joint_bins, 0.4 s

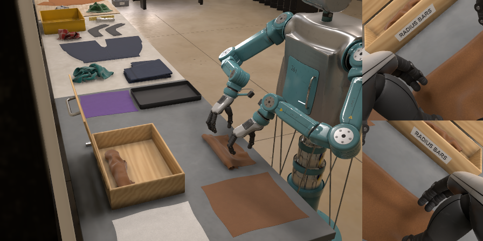R joints 49 35 -71 119 23 -81 74, 425 -80 915, -6 12 -99, 100 7 -5, 55, tips 15 12 124, 21 82 126, 4 82 125. L joints 45 35 -67 120 22 -82 72, 422 88 915, -7 -13 -99, -100 6 6, 55, tips 15 -12 124, 21 -82 125, 4 -82 125. Torso joints 372. Base. Camera 1075 1196 1736, -30 -82 -48, -94 34 0

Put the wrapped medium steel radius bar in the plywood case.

132 118 134 97 131 159 115 153 128 127 128 128 129 128 128 128 128 133 118 133 97 129 160 116 153 128 129 128 128 127 128 129 127 128 128 128 128 128
